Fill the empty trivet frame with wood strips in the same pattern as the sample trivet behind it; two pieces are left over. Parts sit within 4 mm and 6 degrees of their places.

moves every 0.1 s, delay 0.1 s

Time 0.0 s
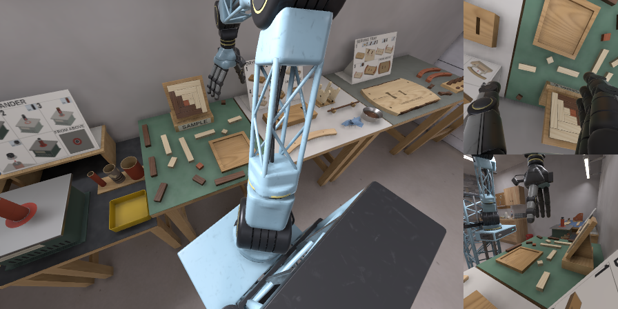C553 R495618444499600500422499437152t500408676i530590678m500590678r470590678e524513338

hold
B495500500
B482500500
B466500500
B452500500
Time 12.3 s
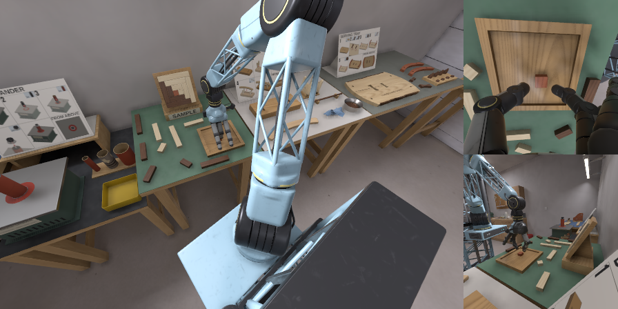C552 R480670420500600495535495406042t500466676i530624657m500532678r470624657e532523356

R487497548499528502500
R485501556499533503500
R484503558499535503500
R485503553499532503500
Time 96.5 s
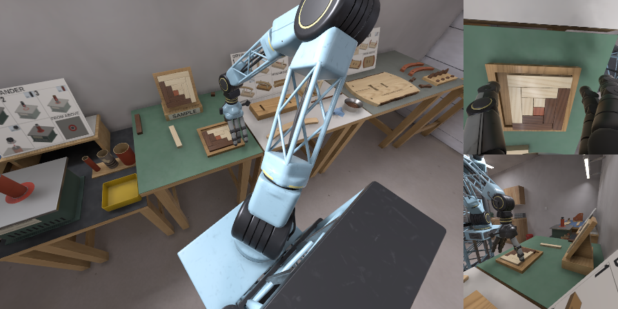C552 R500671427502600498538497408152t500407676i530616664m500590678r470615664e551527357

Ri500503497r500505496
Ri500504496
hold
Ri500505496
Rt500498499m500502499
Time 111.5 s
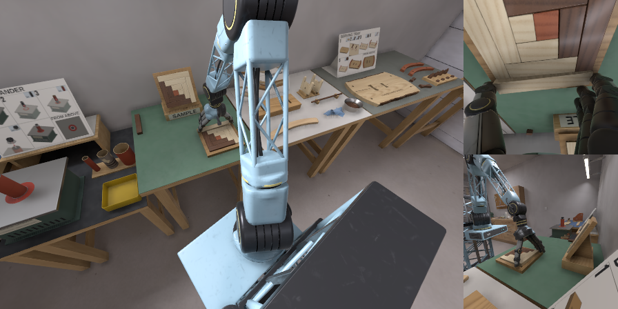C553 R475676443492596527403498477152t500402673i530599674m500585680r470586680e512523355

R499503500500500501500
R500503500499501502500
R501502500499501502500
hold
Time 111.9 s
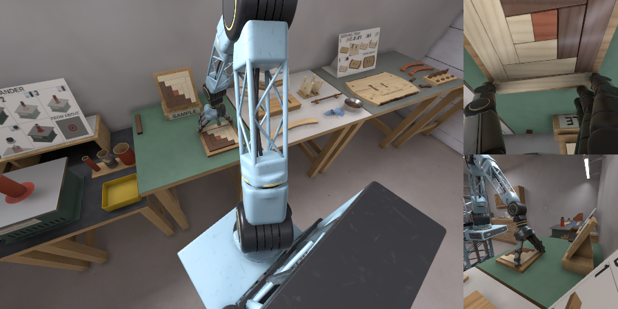C553 R475677443491596526403497478152t500402673i530598675m500585680r470586680e513523356

R500501499
hold
hold
Rt500505503i500491504
Rt500501500i500499500
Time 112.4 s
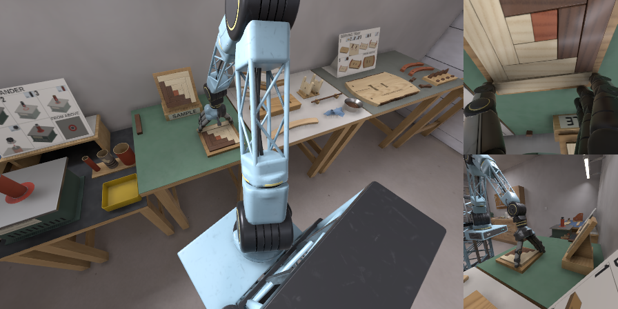C553 R475677443490596526403496478152t500401673i530598675m500585680r470586680e514523356

R500499500t500500499i500501500m500501500r500501500
R500498500t500499499i500501499m500501499r500501499
R500498500t500498499i500501499m500502499r500502499
R500498500t500498499i500501499m500505497r500505497
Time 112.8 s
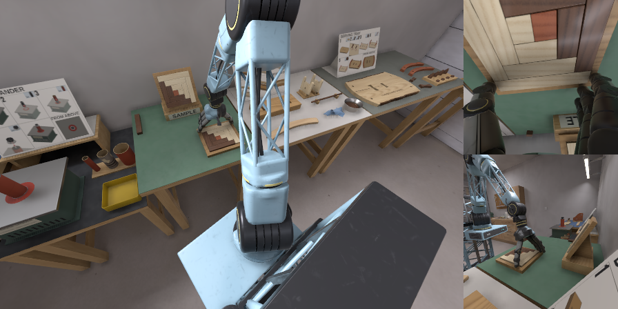C553 R475677443491596526402496478152t500401672i530599674m500586680r470587680e514523356

R500496500t500497498i500502498m500510495r500510495
R500493500t500495496i500504497m500513493r500513493
R500485500t500492495i500507495m500514492r500513492
R500477500t500491493i500508493m500513491r500513491
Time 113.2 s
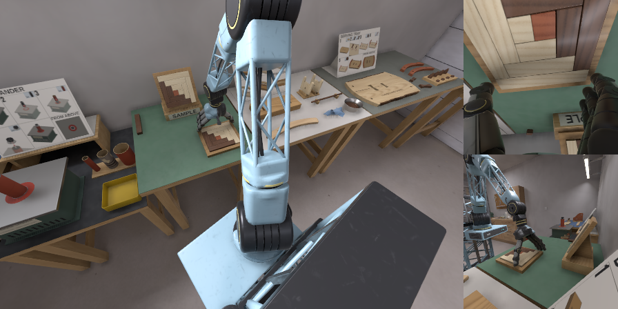C553 R475675443491596526402496478152t500397670i530602672m500597674r470598674e514523355

R500467500t500493495i500506495
R500461500m500505496
R500459500
R500462500
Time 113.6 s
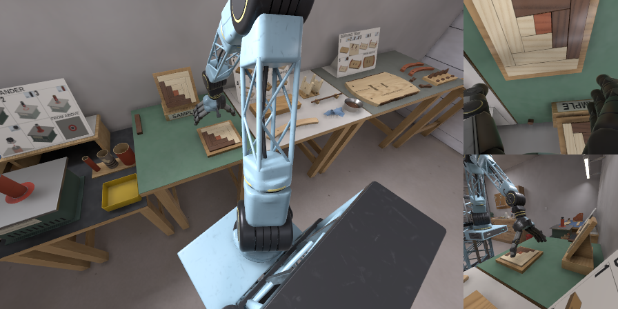C553 R475662443491596526402496478152t500390664i530608666m500608667r470608666e516518348

R500470501
R500478501
R500488500
hold
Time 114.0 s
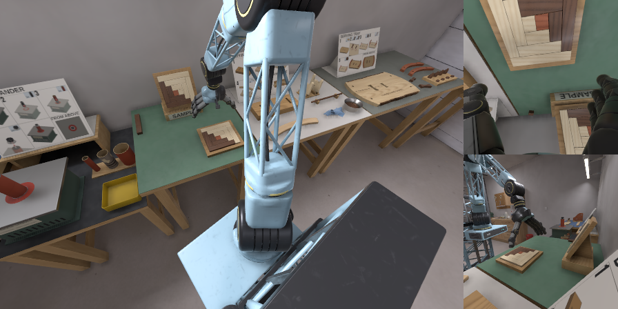C553 R475651443491596526403496478152t500389664i530609666m500608666r470609666e518514341

hold
hold
hold
hold
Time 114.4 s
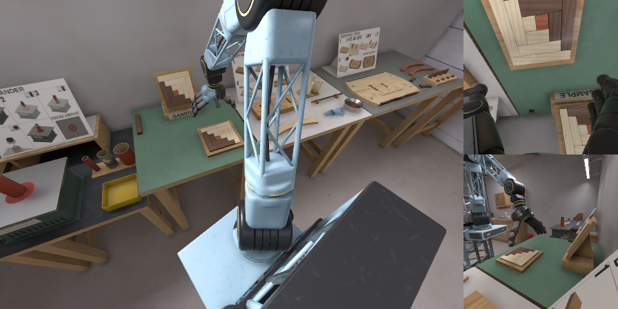C553 R475650443491596526403496478152t500389664i530609666m500608666r470609666e519514340

hold
hold
hold
hold
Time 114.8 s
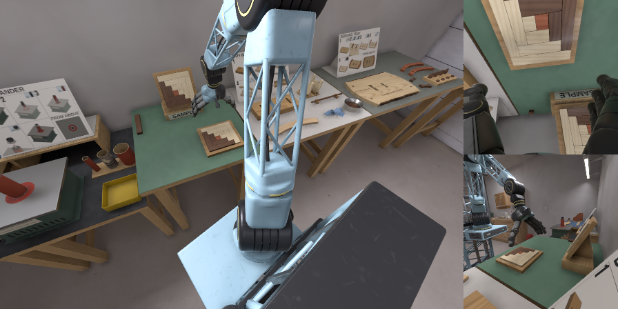C553 R475650443491596526403496478152t500389664i530609666m500608666r470609666e519514340

hold
hold
hold
hold
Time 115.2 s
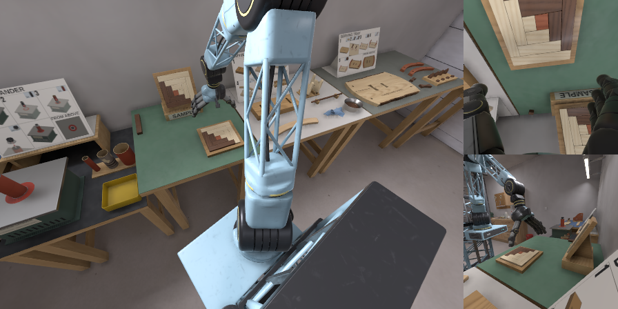C553 R475650443491596526403496478152t500389664i530609666m500608666r470609666e519514340

done
